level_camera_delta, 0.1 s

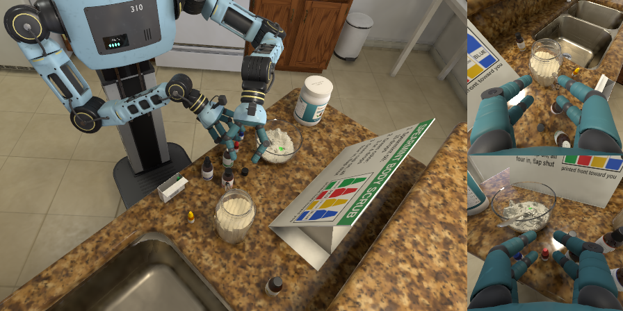R 55 688 595, 78 56 -29, -34 -1 -94, 24, tips 19 -20 131, 19 20 131, -19 20 131, -19 -20 131. L 69 597 447, -10 64 -76, -99 0 13, 37, tips 19 26 131, 19 -27 131, -19 -27 131, -19 27 131. Base. Camera 1681, 6 80 60, 100 -7 0

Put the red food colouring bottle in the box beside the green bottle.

R512510495500500500501t500500500i500501500m500501500r500500500 L500500500t500500500i500500500m500501499r500500500 B500500500
